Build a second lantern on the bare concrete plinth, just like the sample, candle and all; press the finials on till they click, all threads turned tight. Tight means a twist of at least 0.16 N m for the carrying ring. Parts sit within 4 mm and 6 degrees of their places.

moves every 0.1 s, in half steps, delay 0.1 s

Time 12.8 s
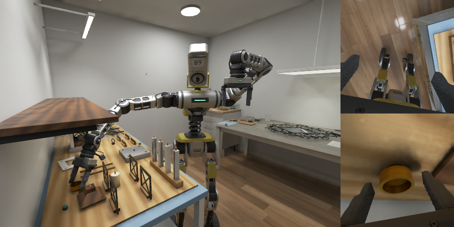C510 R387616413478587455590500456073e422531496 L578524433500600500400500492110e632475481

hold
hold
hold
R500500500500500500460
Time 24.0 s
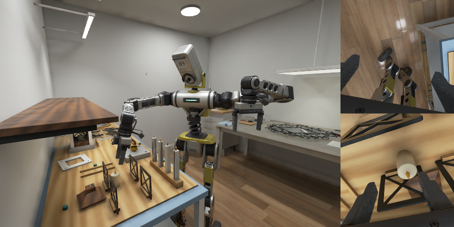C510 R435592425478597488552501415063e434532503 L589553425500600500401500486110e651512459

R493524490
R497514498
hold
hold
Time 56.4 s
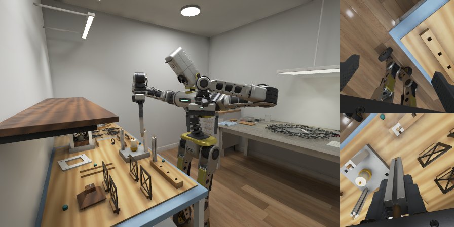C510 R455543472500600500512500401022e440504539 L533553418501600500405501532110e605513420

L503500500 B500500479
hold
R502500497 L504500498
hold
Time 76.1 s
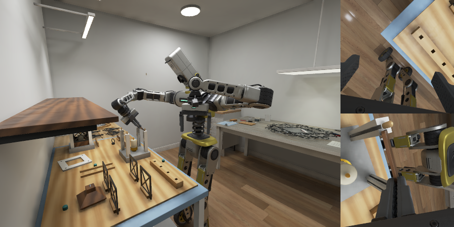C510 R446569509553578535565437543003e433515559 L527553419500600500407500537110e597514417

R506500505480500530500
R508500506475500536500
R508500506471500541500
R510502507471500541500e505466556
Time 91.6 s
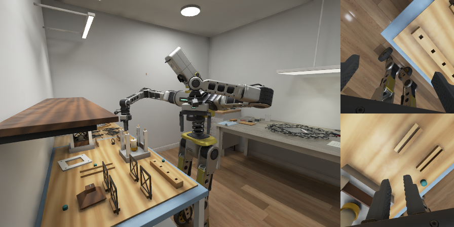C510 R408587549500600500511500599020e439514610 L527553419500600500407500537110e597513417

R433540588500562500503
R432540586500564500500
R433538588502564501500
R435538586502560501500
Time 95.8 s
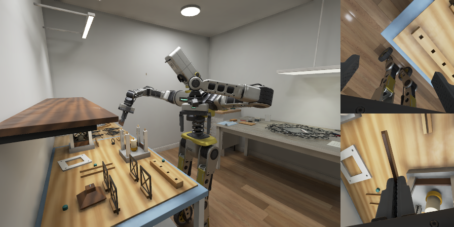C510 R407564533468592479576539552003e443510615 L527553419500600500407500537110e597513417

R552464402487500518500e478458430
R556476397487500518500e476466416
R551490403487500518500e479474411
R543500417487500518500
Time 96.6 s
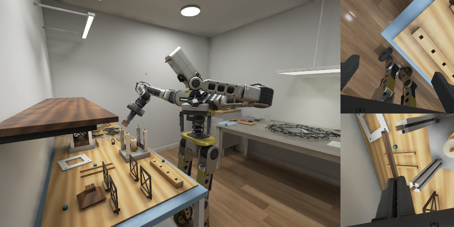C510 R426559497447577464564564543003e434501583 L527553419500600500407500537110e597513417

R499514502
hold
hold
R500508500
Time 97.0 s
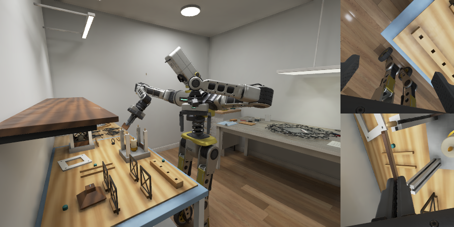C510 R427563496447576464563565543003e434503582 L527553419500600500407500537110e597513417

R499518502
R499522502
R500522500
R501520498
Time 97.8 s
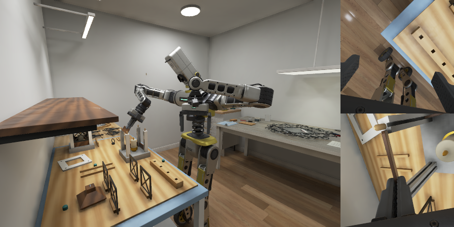C510 R427569496449579466566562543003e433506580 L527553419500600500407500537110e597513417

R492504497521500469500
R491504496526500462500
R491504496529500459500
R492506494528500456500
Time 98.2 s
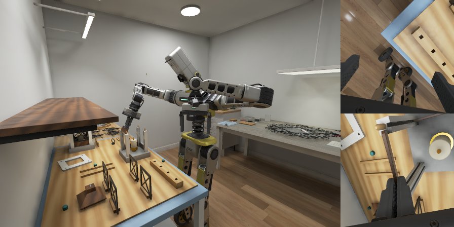C510 R425568495469593479577538551003e433503577 L527553419500600500407500537110e597513417

R492508494527500458500
R494510495524498465500
R497508498518498473500
R498502499508500486500
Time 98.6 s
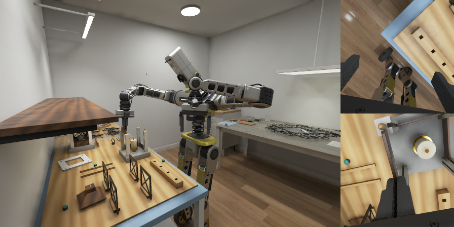C510 R423570494496600498583504556003e433506567 L527553419500600500407500537110e597513417

hold
hold
R500500500
R500502500
R500514500
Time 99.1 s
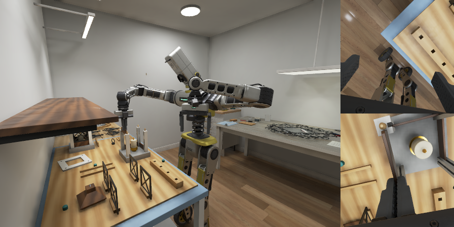C510 R423570494500600500583500555003e433507565 L527553419500600500407500537110e597513417

R500530500
R500552500
R500568500
R502576501
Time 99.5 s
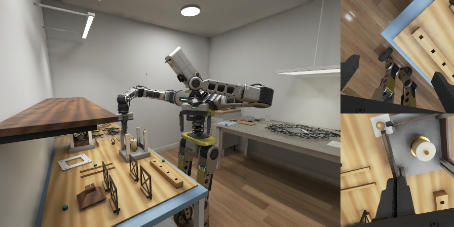C510 R423577494500600500583500555003e433510564 L527553419500600500407500537110e597513417

R500578500e498528489
R500576500e500528487
R501570498
R500560500
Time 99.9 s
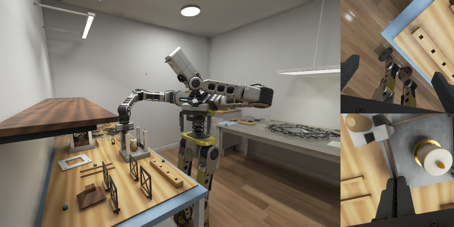C510 R423593494500600500583500555003e432517562 L527553419500600500407500537110e597514417

R500546500
R500530500
R501518498
R500510500
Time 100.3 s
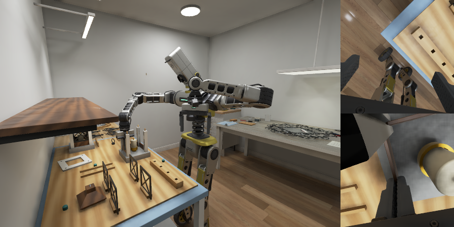C510 R423604494500600500583500555003e432523561 L527553419500600500407500537110e597514417

hold
hold
R500502500501500498511
hold
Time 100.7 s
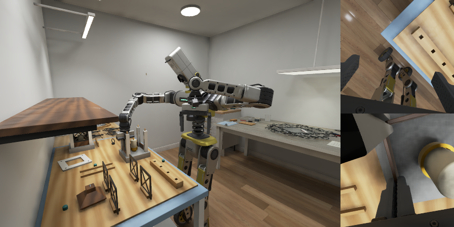C510 R423605493500600500583500555003e432523560 L527553419500600500407500537110e597513417

R500502500500500500500
hold
hold
hold
R499484502
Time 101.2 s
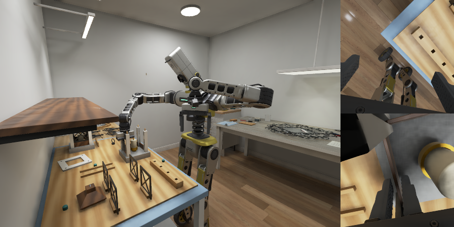C510 R423605493500600500583500555014e432524560 L527553419500600500407500537110e597514417

R499464502
R500440500
R501422498
R500414500
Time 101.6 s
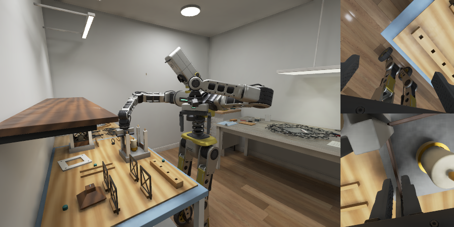C510 R423598494500600500583500555014e432520562 L527553419500600500407500537110e597514417

R500416503
R502424514
R505436529500500500503
R508458566
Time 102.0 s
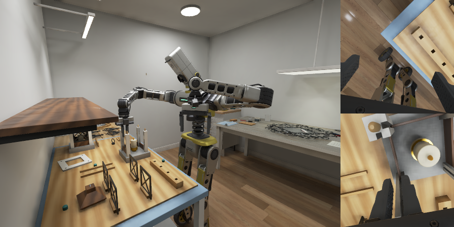C510 R423580495500600500583500556014e432511565 L527553419500600500407500537110e597514417

R511476598e501478598
R513484615
R513488615501500498503
R509490614
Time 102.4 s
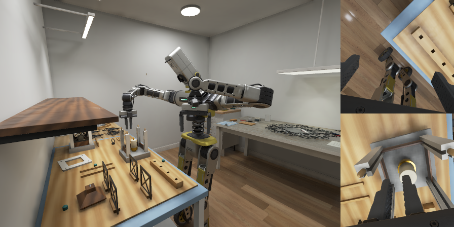C510 R426572514500600499583501555017e433507585 L527553419500600500407500537110e597513417

R500492616
R492494617
R482498617501498498504
R474506613
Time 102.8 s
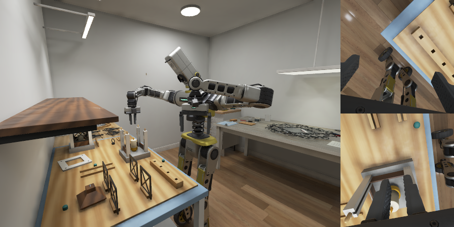C510 R426570539500600499583500555020e440510610 L527553419500600500407500537110e597513417

R467514610
R461528601
R457542593502500501500
R453556585
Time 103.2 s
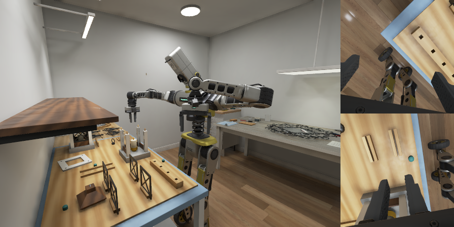C510 R419573562501600499583500556024e451518627 L527553419500600500407500537110e597513417

R448564578
R446570574
R447574573
R447574570
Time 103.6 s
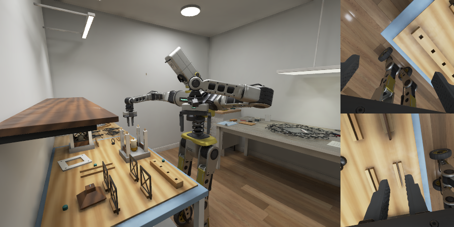C510 R408587580501600500583500556024e457523633 L527553419500600500407500537110e597513417

R449570567
R461560551
R476552532
R486538515
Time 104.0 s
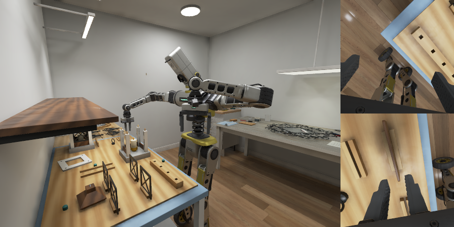C510 R398602594501600500583499556024e455524632 L527553419500600500407500537110e597513417

R495526504
R500514500
hold
hold
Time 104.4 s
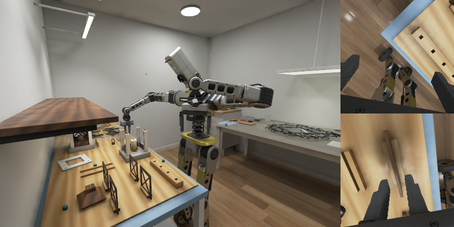C510 R396608596500600500583500556024e453525630 L527553419500600500407500537110e597513417

hold
R500512500
R500524500
R500526500
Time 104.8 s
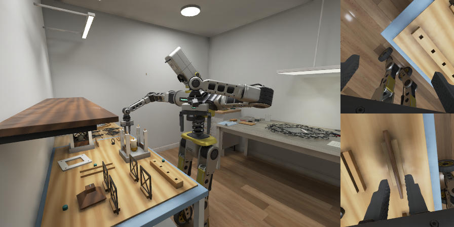C510 R397610596500600500583500556024e453525630 L527553419500600500407500537110e597513417

R498520499
hold
hold
R501500498
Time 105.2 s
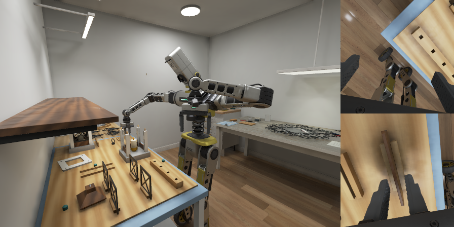C510 R396614596500600500583500556024e452526629 L527553419500600500407500537110e597513417

R501500498500500500476
hold
hold
hold
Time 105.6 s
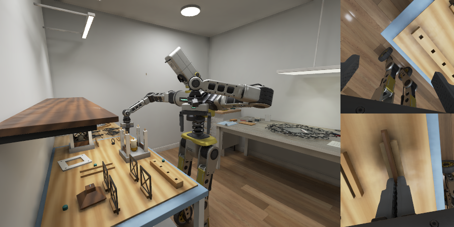C510 R397614596500600500583500556003e452526629 L527553419500600500407500537110e597513417

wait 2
R500484500
R501466498
R506448489498496499500
R512436474495488496500
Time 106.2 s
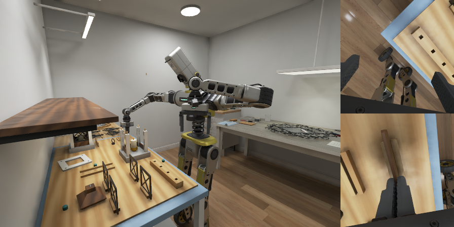C510 R397610596500600500583500556003e453525630 L527553419500600500407500537110e597513417

R526432447491476496500
R539436422486464492500
R543438410483458492500
R545438408482458491500e490486487
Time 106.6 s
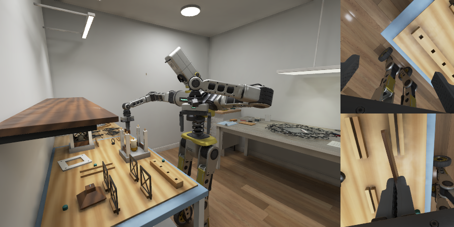C510 R402596585504600494572502570003e455524632 L527553419500600500407500537110e597513417

R545438408480458493500e486484485
R545436408479460494500e485486481
R545436408480460497500e483488482
R545436408478460499500e481482478
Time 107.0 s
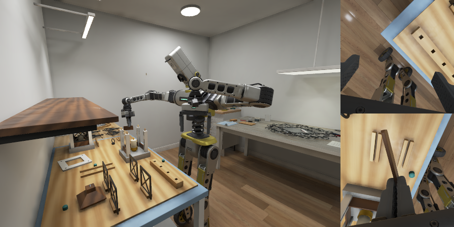C510 R412582565512598482547510588003e452521629 L527553419500600500407500537110e597513417

R543436410478460499500
R543438410477460500500
R546440409474462501500
R545444408473462502500
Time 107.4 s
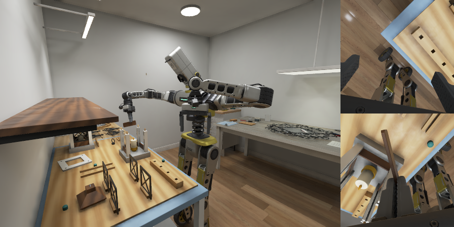C510 R421568545520594471518525595003e447517623 L527553419500600500407500537110e597513417

R546452407472462504500
R547464402471460505500e474482455
R549476399470460507500e473484449
R549484399468460509500
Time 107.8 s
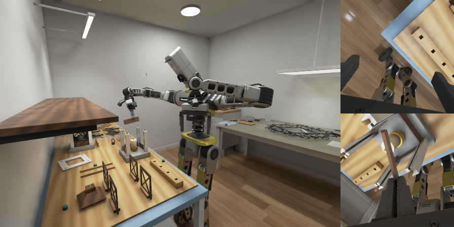C510 R432557524527587460489545589003e441513614 L527553419500600500407500537110e597513417

R543494410467462510500
R535504424470466510500
R527522445478478506500
R519538462486488505500
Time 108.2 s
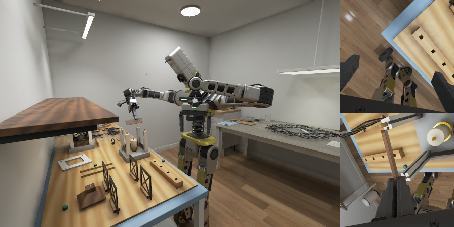C510 R441556504535579450462561569003e436514603 L527553419500600500407500537110e597513417

R510538480
R502528494
R500514500
hold
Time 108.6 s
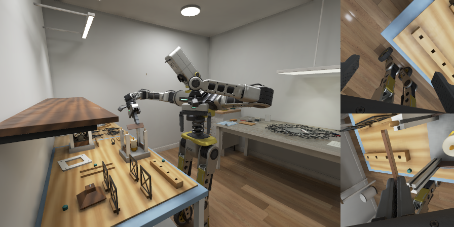C510 R444563499536577447457564563003e434518599 L527553419500600500407500537110e597513417

hold
R499508502
R499516502e500500500
R499522502e500502500
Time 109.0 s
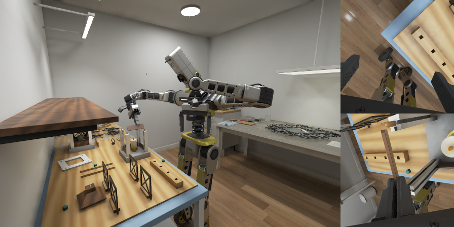C510 R444565499536577447457564563003e434518600 L527553419500600500407500537110e597513417

R500522500e500502497
R500520500e500504497
R500512500502500501500e498506496
R501506498505500504500e498496493
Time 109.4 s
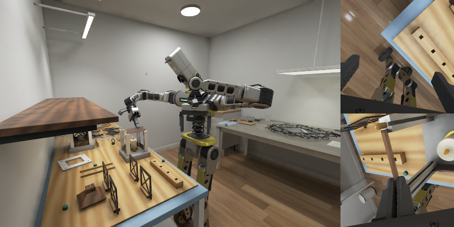C510 R444569499536577447457564564003e434518599 L527553419500600500407500537110e597514417

R501504498511500508500
R502502497522500514500
R503502492531500521500
R506502492538500526500
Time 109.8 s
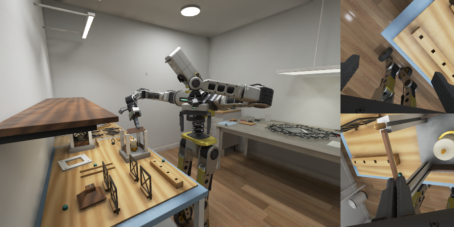C510 R444569498529585456452553570003e434515595 L527553419500600500407500537110e597513417

R506502492542500527500
R506504492544500528500
R506506492541500529500
R505508494535500524500
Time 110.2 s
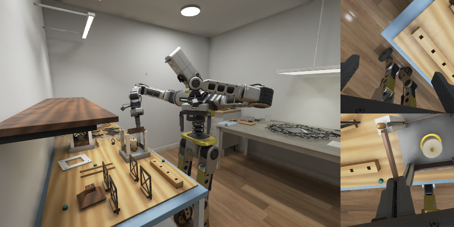C510 R446569496510598485445518581003e433505578 L527553419500600500407500537110e597513417

R504506495525500517500e514472438
R501502498513500510500
R500500500
hold
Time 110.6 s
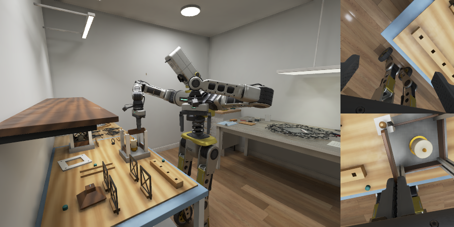C510 R446570496499600500444499583003e436499565 L527553419500600500407500537110e597513417

hold
R500514500
R500532500
R500552500
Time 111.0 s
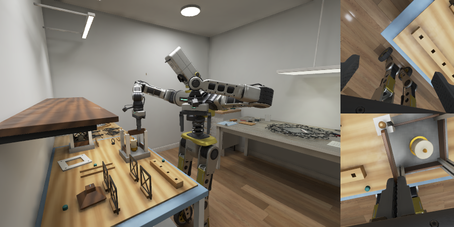C510 R446572496500600500444500583003e435499565 L527553419500600500407500537110e597513417

R500568500
R500576500
R500578500
R500576500e496534485
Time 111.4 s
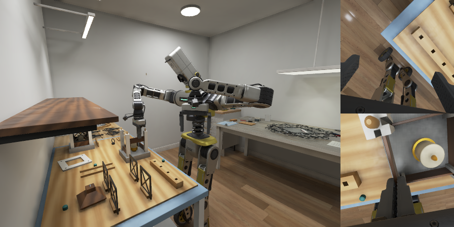C510 R446587496500600500444500583003e434506563 L527553419500600500407500537110e597513417

R500572500e499530482
R500558500
R500544500
R500530500
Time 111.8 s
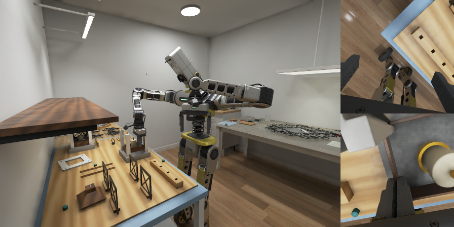C510 R446601496500600500444500583003e433514559 L527553419500600500407500537110e597513417

R500520500
hold
R500502500
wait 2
R500502500500500500511
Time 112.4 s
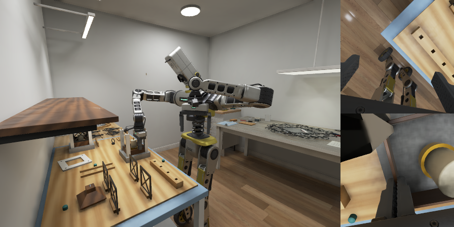C510 R446605496500600500444500583003e433516558 L527553419500600500407500537110e597513417

hold
hold
hold
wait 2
R500484500 L487508498500494500495
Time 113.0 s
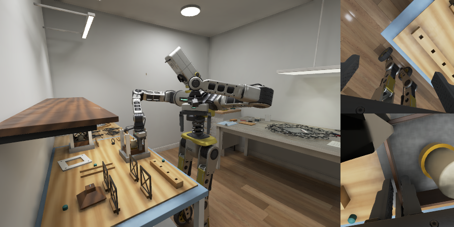C510 R446605496500600500444500583014e433517558 L527553419500600500407500537110e597513417

R500464500 L470516497500486500482
R498440499 L445530496500474500500
R500424500 L423542492500464500484
R500416500 L407550490500458500500
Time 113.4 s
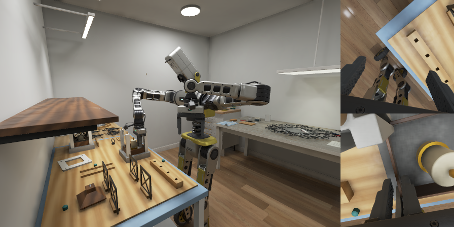C510 R446598496500600500444500583014e433513560 L520556418500600500404500527092e592509415

R499416502 L400552489499454502485
R497420510501502498500e507454523 L400552489499452502500
R493428525501506498500e506460535 L400554489499452502484
R488438556500514500500 L399554491499452502500e392496506
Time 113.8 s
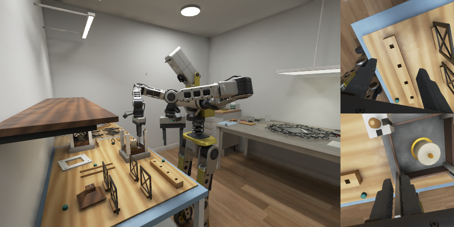C510 R446579496500600500444500583014e434503565 L500568416501600500400501493061e570503412

R479448584500522500500 L399552491500454503486e393504512
R474452601500526500500 L402550491499456502500
R474454603501526498500 L410550489499458502495
R474456603501526498500 L432546494499468502500
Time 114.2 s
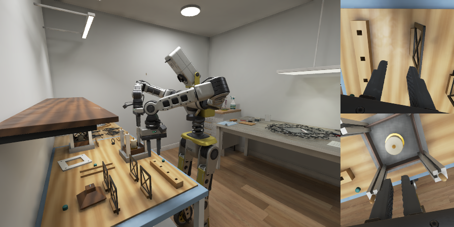C510 R442567513500600499457500590014e435498584 L478579414501600500409501460031e547504415

R474456603503528500500 L456542495499480502500
R475460606503528500500 L480532497500490503500
R475466606500526500500e542526600 L494522498
R473476605500526500500e545534592 L498512499
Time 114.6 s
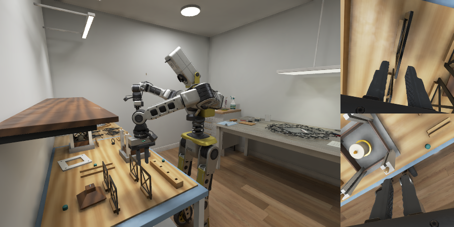C510 R436557536500600500476500597014e441501608 L467589413501600501417501445026e535510418

R474484601503526500500
R477492586503522500500 L500500500
R482498569503518500500
R488500549503512500500
